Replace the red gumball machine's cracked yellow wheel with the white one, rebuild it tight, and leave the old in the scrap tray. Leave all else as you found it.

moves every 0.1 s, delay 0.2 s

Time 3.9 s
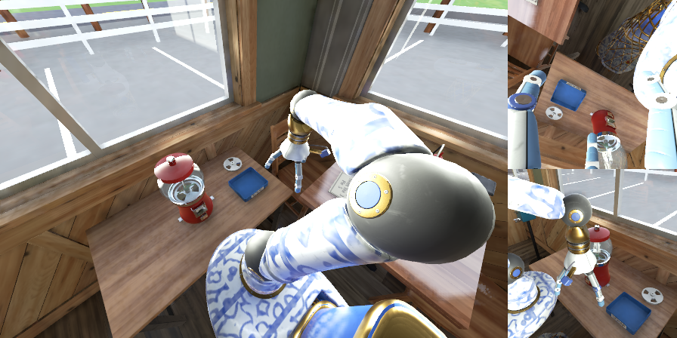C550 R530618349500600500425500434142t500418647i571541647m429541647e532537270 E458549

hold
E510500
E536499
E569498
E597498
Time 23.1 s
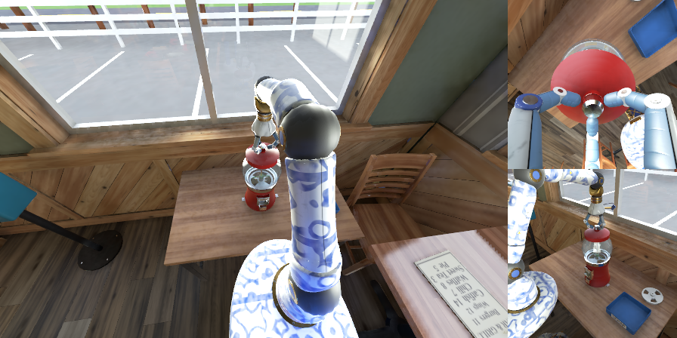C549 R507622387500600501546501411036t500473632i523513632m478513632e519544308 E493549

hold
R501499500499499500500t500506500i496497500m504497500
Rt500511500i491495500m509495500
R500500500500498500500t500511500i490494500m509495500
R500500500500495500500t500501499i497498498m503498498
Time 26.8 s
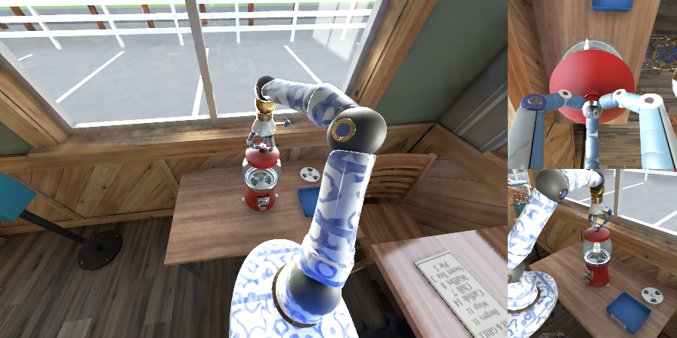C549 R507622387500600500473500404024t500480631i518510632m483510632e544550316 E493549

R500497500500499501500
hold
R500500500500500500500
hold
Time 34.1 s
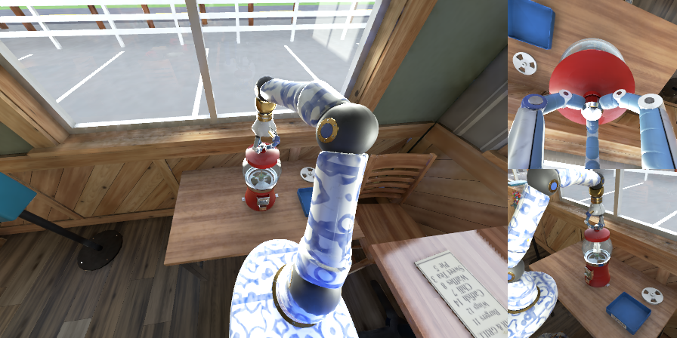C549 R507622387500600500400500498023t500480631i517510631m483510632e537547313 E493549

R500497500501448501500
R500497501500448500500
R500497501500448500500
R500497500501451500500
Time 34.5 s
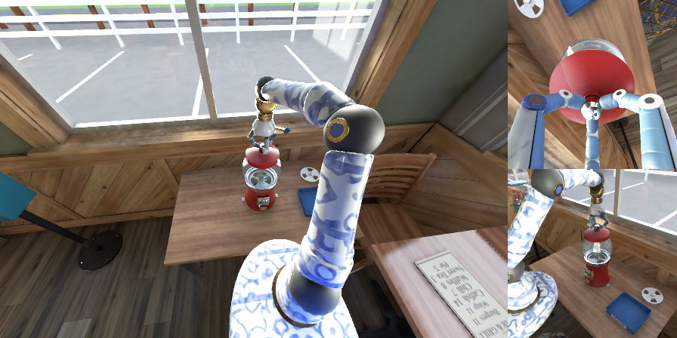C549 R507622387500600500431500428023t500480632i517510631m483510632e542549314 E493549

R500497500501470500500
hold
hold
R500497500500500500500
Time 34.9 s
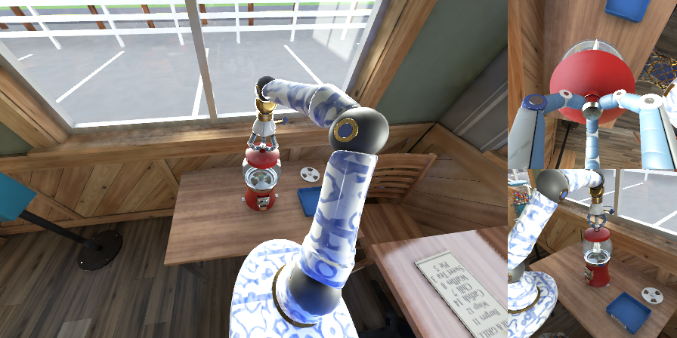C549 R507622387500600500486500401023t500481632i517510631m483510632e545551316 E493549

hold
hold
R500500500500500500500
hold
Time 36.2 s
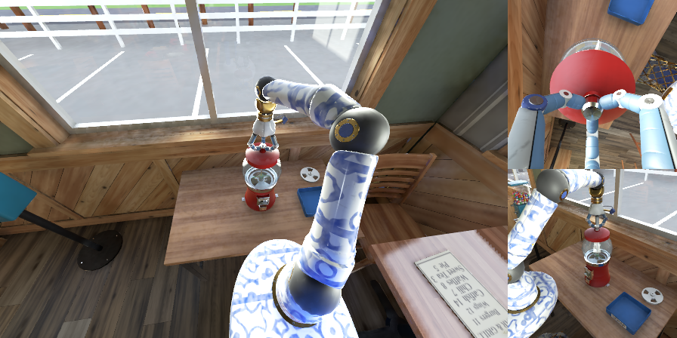C549 R507622388500600501491501400023t500481632i517510631m483510632e545551316 E493549

R500497500499507500500i501501500m499500500
R500498501500511500500t500498500i501501500m498501500
R500499500500522500500t500498499i501501499
R500499500500534500500t500497499i502502499m497501499
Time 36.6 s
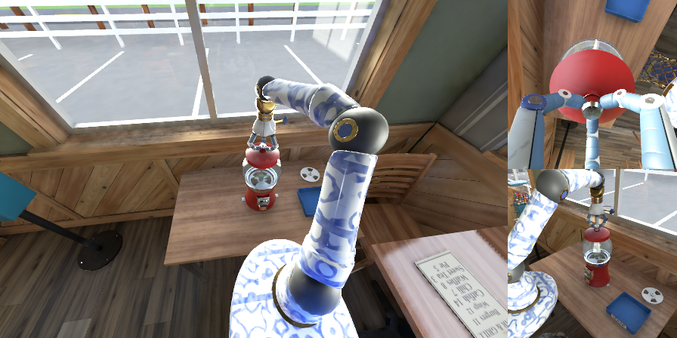C549 R507622387500600500487500401025t500479632i518510632m482511633e545551316 E493549

R500499500499545500500t500496500i504502500m496502499
R500500500499551500500i504502501
R500500500499553500500t500498501i502501501m498501500
R500500500499554500500t500499501
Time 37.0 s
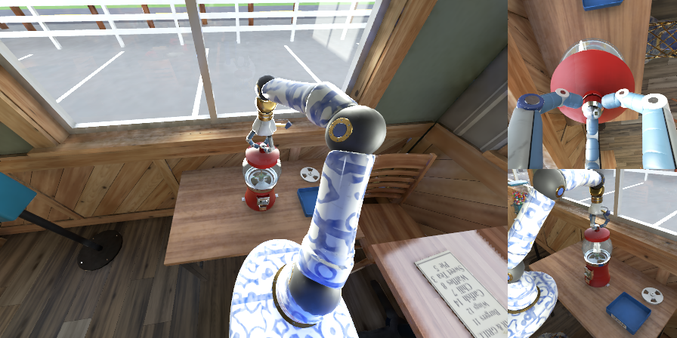C549 R507622388500600500441500419032t500476631i521512631m479512632e542549315 E493549

R500500500499553500500
R500500500499554499500
R500500500499553499500
R500500500500553500500
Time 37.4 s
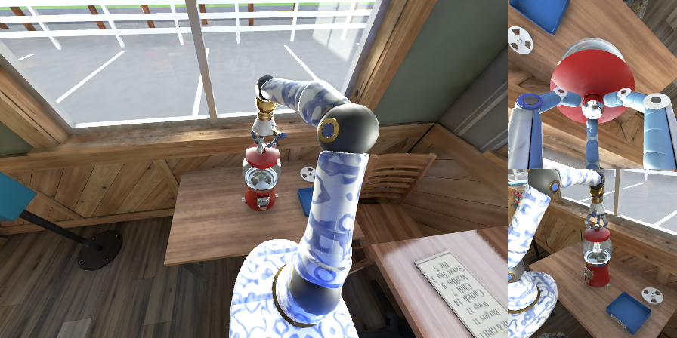C549 R507622388499600500401499488036t500474633i523513632m477513632e537547313 E493549

R500499500500554500500
R500499499499554500500
R500500500499553500500e495499499
R500500500500553500500
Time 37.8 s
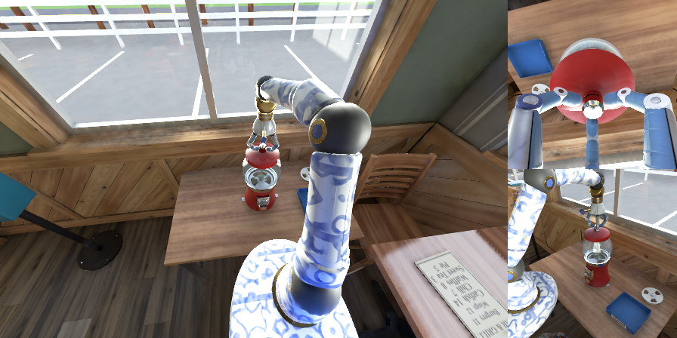C549 R507622388500600500417500556037t500474633i523513632m477513632e532546311 E493549

R500500500500553500500
R500500500499554500500
R500500500499554500500
R500500500499554500500
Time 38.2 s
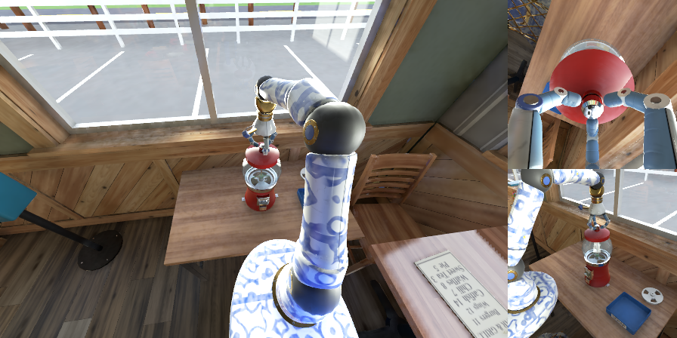C549 R507622388500600500493500600037t500474633i523513632m477513632e529545311 E493549

R500500500500554500500
R500500500500554500500
R500500500499554500500
R500499500499553500500
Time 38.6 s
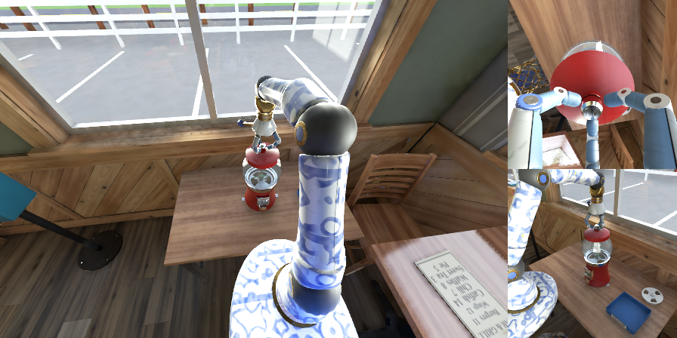C549 R507622388499600500568500573037t500474633i523513632m477513632e526545310 E493549

R500500500500554499500
R501500499500553499500
R500500500500554500500
R500499500499553500500e496500500
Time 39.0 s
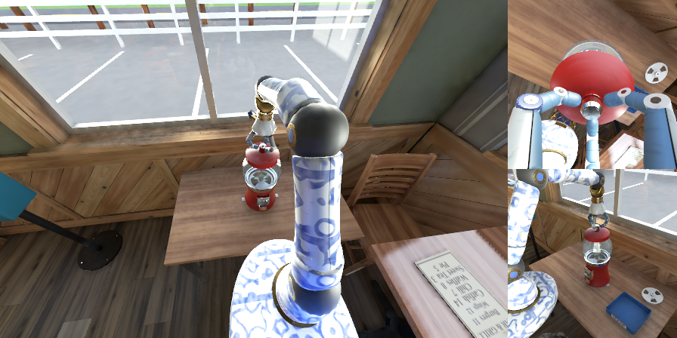C549 R507622388500600500600500501037t500474633i523513632m477513632e522545309 E493549

R500499500499553500500
R501500500500550500500
R500500500500532500500
hold
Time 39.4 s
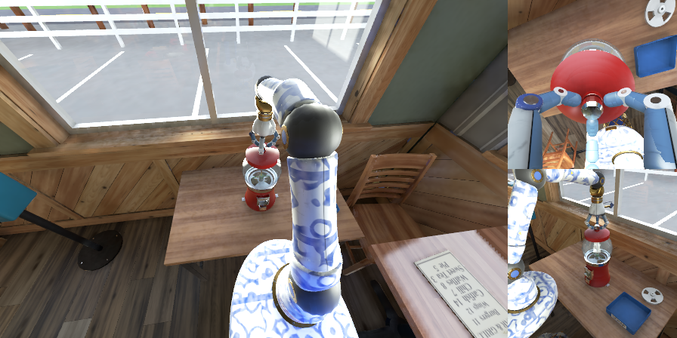C549 R507622387500600500576500435037t500474633i523513632m477513632e520545309 E493549

hold
R500500500500500500500
hold
Rt500503500i498499501m502499501
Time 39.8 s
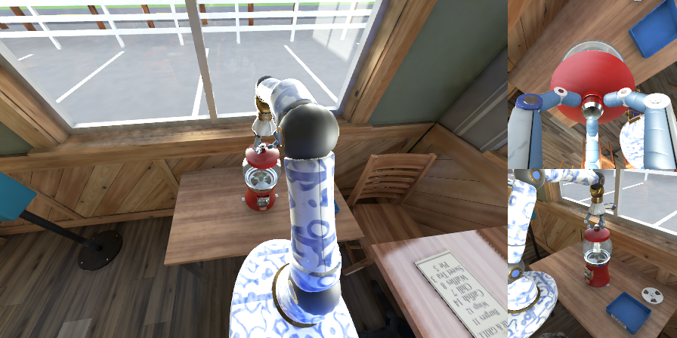C549 R507622388499600500546500411037t500474633i523513632m477513632e519545308 E493549

R500500500500499499500t500509500i493496501m507496501
Rt500511500i490494500m510494500
R500500500500497500500t500501499i497498498m503498498
R501500500500495500500t500503496i494496494m507496494
R500500500500490500500t500507493i490494490m512493490
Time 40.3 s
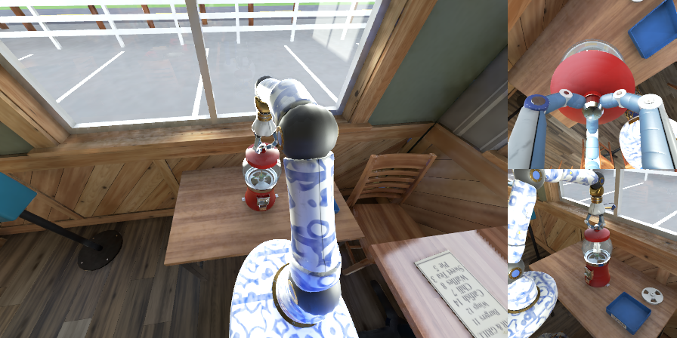C549 R507622388500600500547500412025t500481633i518510634m481511634e518545308 E493549

R500499500500481500500t500507495i490494493m512494492
R500498500500467500500t500508496i490494494m512494493
R500498500500455500500
R500498500500449500500i489493493m513493492
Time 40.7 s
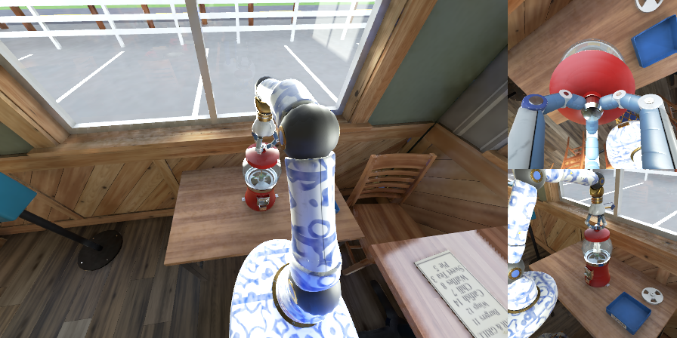C549 R507622387500600500566500425024t500481631i517510631m481510632e519545309 E493549

R500498500500448500500t500509495i488492492m515492491
R501498500500448501500t500511494i486491490m516491489
R501499500500448501500i486490489m517491488
R501499500500448500500t500512493
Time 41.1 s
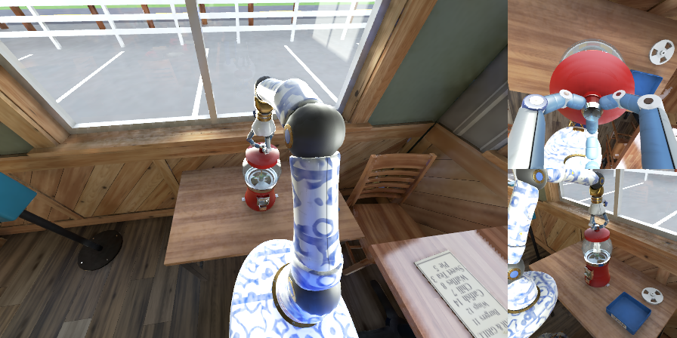C549 R507622388501600500600499492023t500481631i516510632m482510632e522545309 E493549

R501499500500449500500
R501498500500449500500
R501498500500449500500
R501498500500448501500
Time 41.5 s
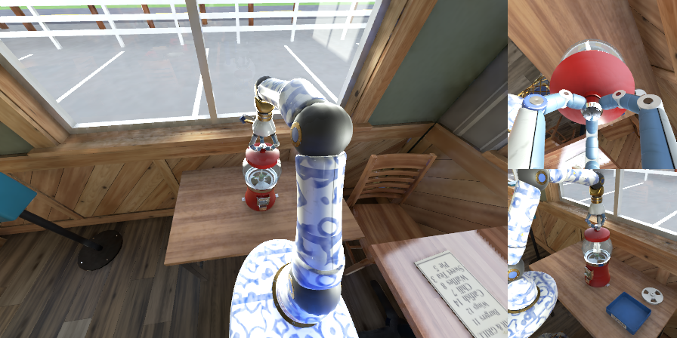C549 R507622388501600500582500557023t500481632i516510632m482510632e525545310 E493549

R501498500500448501500e511502502
R501498500500448500500
R501498500500449500500
R501498500501448500500
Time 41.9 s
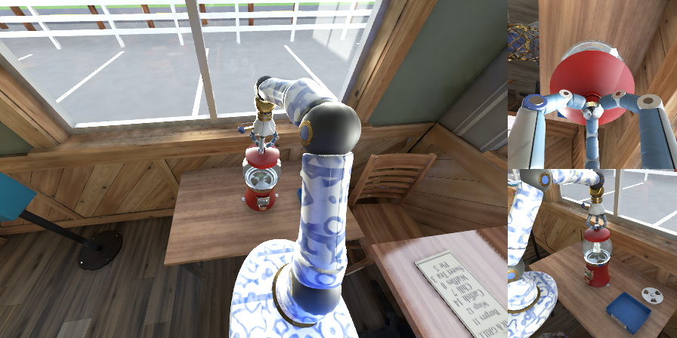C549 R507622387500600500508500600023t500481632i517510632m482510632e528545310 E493549

R501498501501448500500
R501498501500448500500
R501498501500449500500
R501498501500448500500
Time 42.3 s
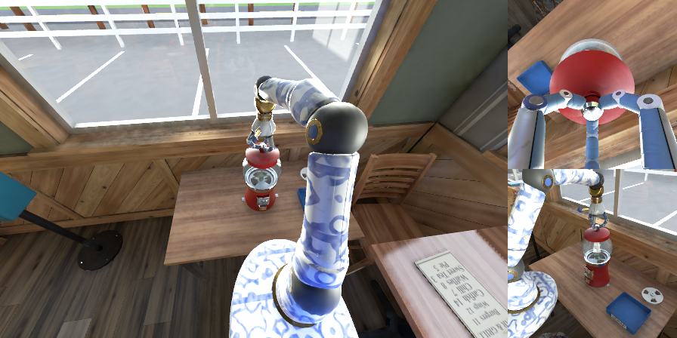C549 R507622387501600500443500582023t500481632i517510632m482510632e532545311 E493549

R500498501500448501500
R500498501500449501500
R500498501501448500500e512503503
R500498501501448500500
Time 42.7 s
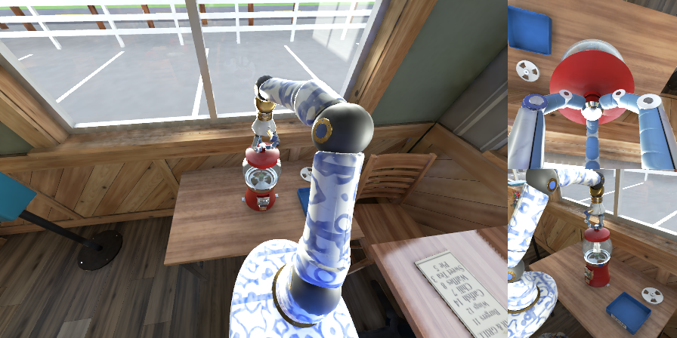C549 R507622387500600499400500508023t500481632i517509632m482510632e535547313 E493549

R500498501500448501500
R500498500500448501500
R500498500501448501500
R500498500501448500500
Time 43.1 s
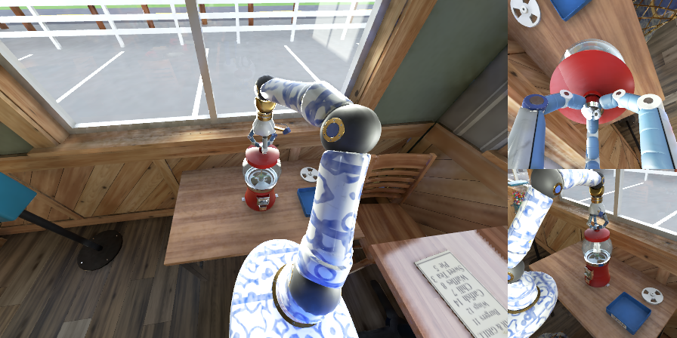C549 R507622387500600499424500435023t500481632i517510632m482511632e540548314 E493549

R500498500500452500500
R500498500500470500500
hold
hold
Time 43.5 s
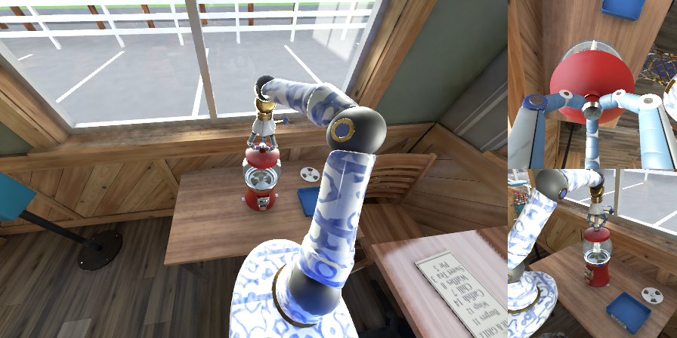C549 R507622387501600500486500401023t500481632i517510632m482510632e544550316 E493549

R500498500500500501500t500508495i490492493m511492492
Ri490493493
hold
Rt500507496i492494495m509494494
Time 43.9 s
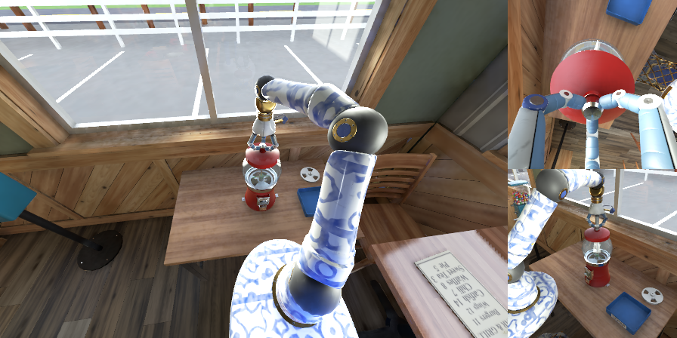C549 R507622387500600500490500401023t500481632i517510632m482510632e545550316 E493549

R499497500500501500500t500502498i497498498m503498498
R500496500500503500500t500499500i501500500m500501500
R500497500500506500500t500499500i501501500m499501500
R500497500500511500500t500498499i501501499m499501499
R500499500499523500500t500498499i501501499m498500499
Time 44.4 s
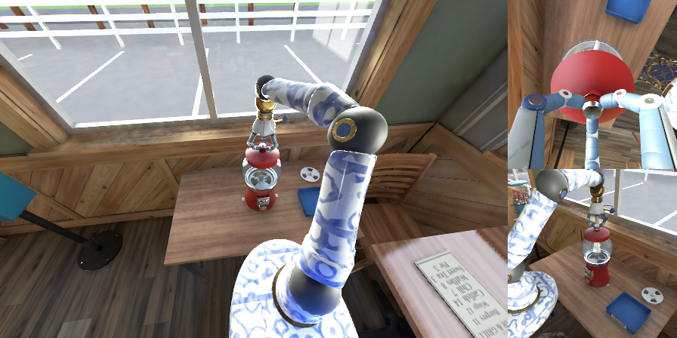C549 R507621388500600500486500401026t500480632i518510633m481511633e544550316 E493549

R500500500499535500500t500495499i504502499m496502499
R500500500500544500500t500495501i504503500m496502500
R500500499500551500500i503502500m498501500
R500500499499553500500t500499501
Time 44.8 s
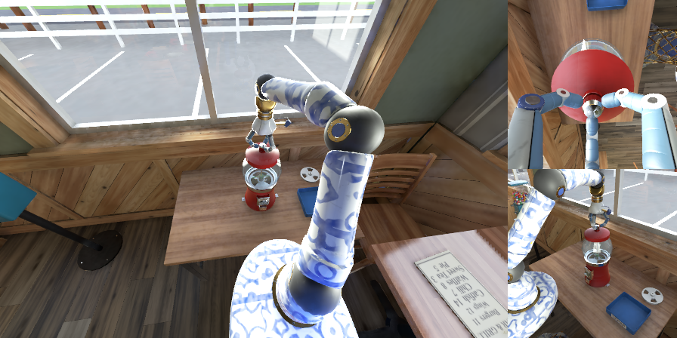C549 R507621388500600500448500414033t500476632i521512632m478512632e542549315 E493549

R500500500499553500500e492498499
R500500500499553499500
R500500500500554499500
R500500500500553500500
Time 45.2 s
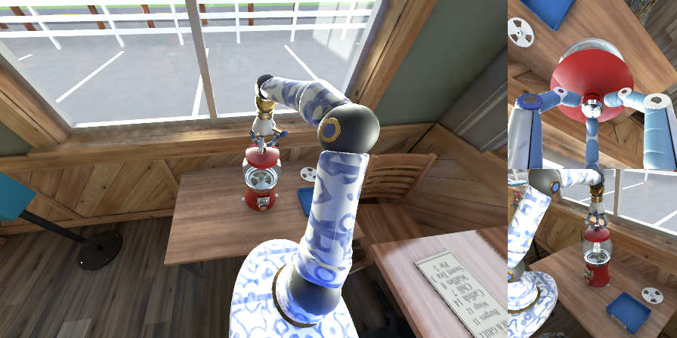C549 R507621388500600500402500478037t500474633i523514632m477513632e538547313 E493549

R501500500499553500500
R501499500499553500500
R500499500500554500500
R500500500500554499500
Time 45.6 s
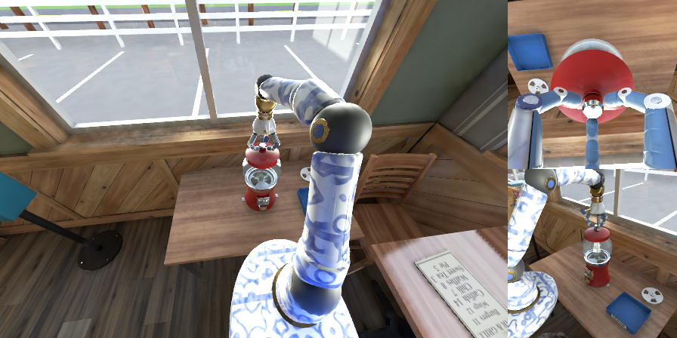C549 R507621388500600499417500556037t500474633i523514632m477513632e534546312 E493549

R500500500500554499500
R500500500500554500500
R500500500500554500500
R500500500499554500500
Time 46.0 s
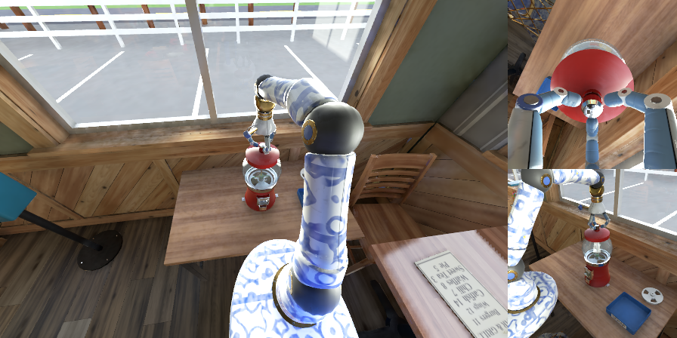C549 R507621388501600500483500599037t500474633i523514632m477513632e530545311 E493549

R500500500499553500500e496500499
R500500500500554500500
R500500500500554500500
R500499500500553499500
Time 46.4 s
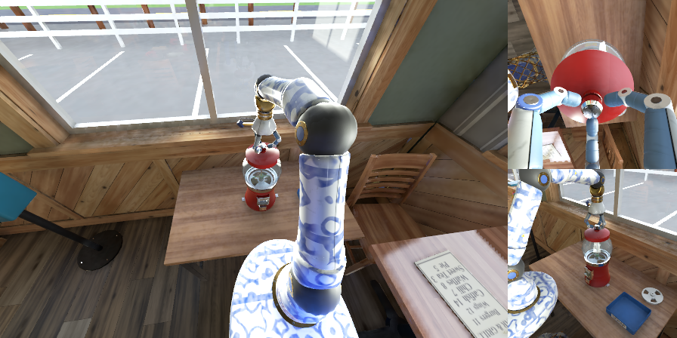C549 R507621388500600499561500579037t500474633i523514632m477513632e527545310 E493549

R500499500500553499500
R501500500500553500500
R500500500500553500500
R500500500500554500500
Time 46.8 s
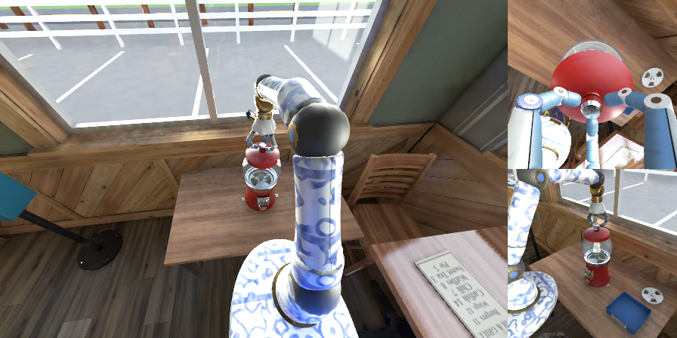C549 R507621388500600500599500511037t500474633i523514632m477513632e523545309 E493549

R500500499500554499500
R500500499499554499500
R500500500500550500500
R500500500500531500500
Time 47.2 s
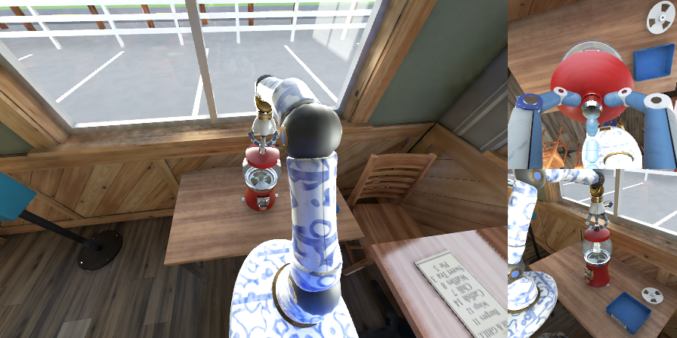C549 R507621387500600500575500434037t500474633i523514632m477513632e520545309 E493549

hold
hold
hold
Rt500506500i496497500m505498500
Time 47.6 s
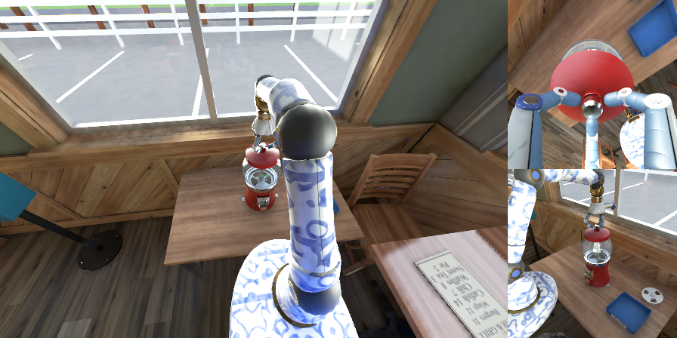C549 R507621387500600500546500411037t500474633i523514632m477513632e518545308 E493549

R500499500501499500500t500512500i491494500m509495500
R500500500501497500500i490494500m510495500
R500500500500495500500t500501498i497499498m503498498
R501500500500489500500t500504494i492496493m508495493
R501500500500481500500t500509491i487492488m515492487
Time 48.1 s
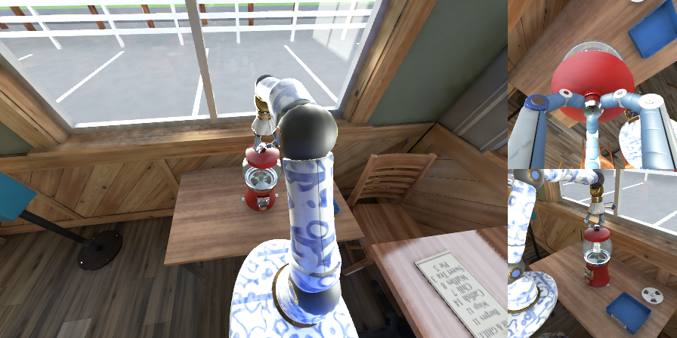C549 R507621388500600501548500412025t500481634i518510633m482511633e518545308 E493549

R500499500500468500500t500507495i491494493m512494492
R500498500500455500500t500506496i492495494m510495493
R501498500501449500500t500507496i490494493m512494492e511499501
R501498500501448500500t500508495i489493492m514493491
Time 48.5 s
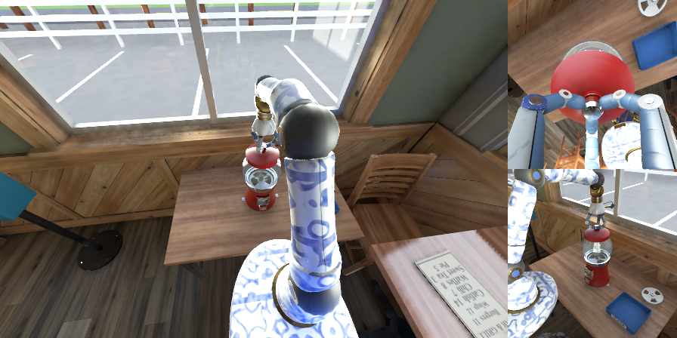C549 R507621387500600500572500430024t500481631i517510631m482510631e519545308 E493549

R501498500500448500500t500510494i487493490m515492489
R501498500500448500500i487493491
R501498500500448501500
R501498500501448501500
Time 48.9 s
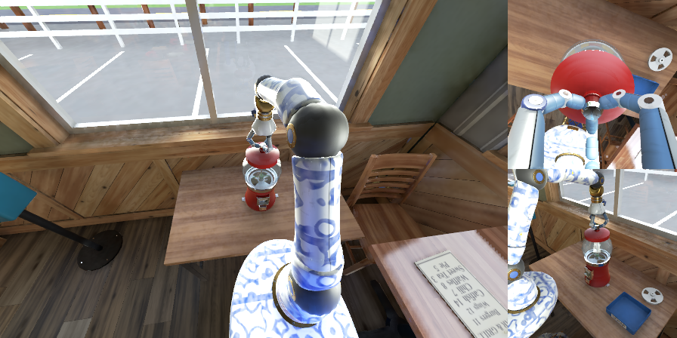C549 R507621387500600500600500501024t500480631i517509631m482510631e523545309 E493549

R501498500501448500500
R501498500501448500500
R501498500500449500500
R501497500501448500500
